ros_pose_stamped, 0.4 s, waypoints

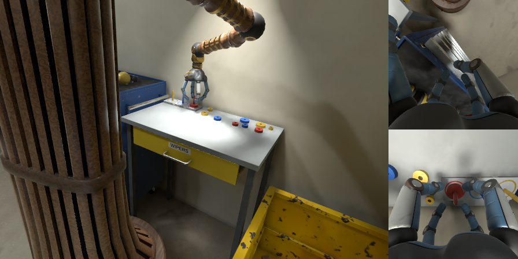R 705 -185 935, 0 0 -100, 87 50 0, 68, tips 0 -43 179, 43 0 178, 0 44 178, -42 0 178. L 398 339 1033, 0 0 -100, -99 14 0, 20, tips 0 14 179, 140 0 161, 0 -26 179, -45 0 179. Base. Camera -623 -560 1342, 88 24 -41, 30 -95 8
right_pose: {position: {x: 0.7050, y: -0.1854, z: 0.9347}, orientation: {x: 0.500, y: 0.866, z: 0.000, w: 0.001}}
right_gripper: {position: 0.0677}
right_thumb: {thumb_x: 0.0000, thumb_y: -0.0433, thumb_z: 0.1787}
right_index: {index_x: 0.0427, index_y: 0.0001, index_z: 0.1782}
right_middle: {middle_x: 0.0002, middle_y: 0.0440, middle_z: 0.1780}
right_ring: {ring_x: -0.0424, ring_y: -0.0003, ring_z: 0.1782}
left_pose: {position: {x: 0.3983, y: 0.3388, z: 1.0330}, orientation: {x: -0.656, y: 0.755, z: -0.001, w: 0.000}}
left_gripper: {position: 0.0202}
left_thumb: {thumb_x: 0.0000, thumb_y: 0.0143, thumb_z: 0.1787}
left_index: {index_x: 0.1398, index_y: -0.0001, index_z: 0.1609}
left_middle: {middle_x: 0.0000, middle_y: -0.0256, middle_z: 0.1793}
left_ring: {ring_x: -0.0446, ring_y: 0.0001, ring_z: 0.1789}
base: {forward: 0.0000, left: 0.0000, turn_left: 0.000}

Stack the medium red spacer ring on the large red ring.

right_pose: {position: {x: 0.6485, y: -0.3235, z: 0.9640}, orientation: {x: 0.503, y: 0.864, z: 0.002, w: -0.001}}
right_gripper: {position: 0.0704}
right_thumb: {thumb_x: 0.0000, thumb_y: -0.0448, thumb_z: 0.1794}
right_index: {index_x: 0.0445, index_y: 0.0001, index_z: 0.1792}
right_middle: {middle_x: 0.0002, middle_y: 0.0451, middle_z: 0.1786}
right_ring: {ring_x: -0.0441, ring_y: -0.0003, ring_z: 0.1791}
left_pose: {position: {x: 0.3981, y: 0.3382, z: 1.0334}, orientation: {x: -0.656, y: 0.755, z: -0.001, w: 0.000}}
left_thumb: {thumb_x: 0.0000, thumb_y: 0.0138, thumb_z: 0.1787}
left_index: {index_x: 0.1399, index_y: -0.0001, index_z: 0.1609}
left_middle: {middle_x: -0.0001, middle_y: -0.0253, middle_z: 0.1792}
left_ring: {ring_x: -0.0450, ring_y: 0.0001, ring_z: 0.1795}
